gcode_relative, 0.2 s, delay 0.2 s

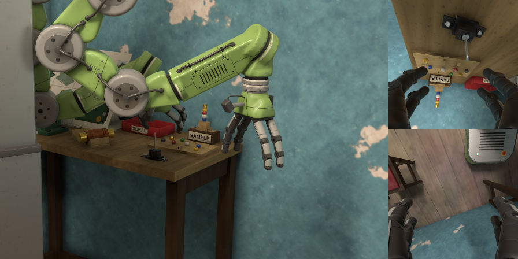R 347 -371 981, 0 0 -100, 0 100 0, 126, tips 18 -74 147, 18 74 147, -18 74 147, -18 -74 147. L 473 165 926, 52 37 -77, -58 81 0, 89, tips 18 55 147, 18 -50 147, -18 -50 147, -18 50 147. Base. Camera -628 -1428 1395, 59 77 -24, 80 -60 3

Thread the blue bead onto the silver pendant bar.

T2 G91 G1 X24.4 Y3.6 Z-4.0 A-2.1 B2.4 C7.3 S58.1
T2 M100 (thumb) 0.0 -6.1 -3.0
T2 M100 (index) 0.0 8.4 -8.4
T2 M100 (middle) 0.0 8.4 -8.4
T2 M100 (ring) 0.0 -8.3 -9.5
